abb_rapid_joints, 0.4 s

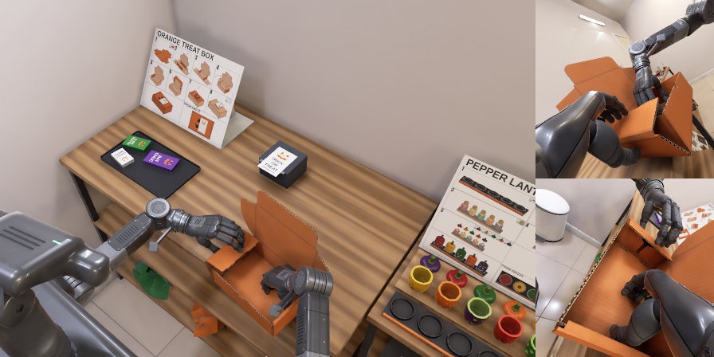R joints 36 14 -40 77 59 -72 -48, 472 -27 818, 1 0 -100, 19 98 0, 54, tips 15 12 124, 21 80 126, 4 82 125, -13 82 122, -27 85 109. L joints 19 21 -7 72 104 -70 -88, 487 147 869, 25 -66 -71, -25 66 -71, 60, tips 15 -9 124, 21 -84 126, 4 -84 125, -12 -84 122, -27 -86 109. Torso joints 359. Base. Camera -27 -389 1958, 53 42 -74, 61 -79 -1
T_ROB_R: MoveAbsJ [35.8,14.1,-39.8,77.0,58.6,-71.6,-48.3], vmax, fine, tool0;
T_ROB_R: g_MoveTo 54.5;
T_ROB_R: Set_thumb [14.6,11.8,124.2];
T_ROB_R: Set_index [21.0,80.2,125.6];
T_ROB_R: Set_middle [3.8,82.4,125.5];
T_ROB_R: Set_ring [-12.6,82.3,121.6];
T_ROB_R: Set_little [-27.1,84.5,109.2];
T_ROB_L: MoveAbsJ [18.7,21.5,-6.9,72.0,104.1,-69.8,-88.1], vmax, fine, tool0;
T_ROB_L: g_MoveTo 59.7;
T_ROB_L: Set_thumb [15.1,-8.9,124.3];
T_ROB_L: Set_index [21.3,-83.6,125.6];
T_ROB_L: Set_middle [4.4,-83.6,125.1];
T_ROB_L: Set_ring [-12.5,-84.4,121.8];
T_ROB_L: Set_little [-27.4,-86.3,109.0];
Set_torso [359.2];
Set_base [0.0,0.0,0.0];

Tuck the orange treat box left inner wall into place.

T_ROB_R: MoveAbsJ [35.8,13.6,-41.1,75.3,56.7,-71.4,-47.9], vmax, fine, tool0;
T_ROB_R: g_MoveTo 62.7;
T_ROB_R: Set_thumb [15.3,12.2,124.2];
T_ROB_R: Set_index [20.0,93.2,124.6];
T_ROB_R: Set_middle [4.1,84.7,126.6];
T_ROB_R: Set_little [-27.1,84.0,109.2];
T_ROB_L: MoveAbsJ [17.9,19.9,-8.1,74.2,102.6,-67.7,-86.7], vmax, fine, tool0;
T_ROB_L: g_MoveTo 58.6;
T_ROB_L: Set_thumb [15.5,-9.9,124.3];
T_ROB_L: Set_index [21.3,-83.3,125.6];
T_ROB_L: Set_middle [4.4,-83.8,125.2];
T_ROB_L: Set_ring [-12.4,-84.6,121.8];
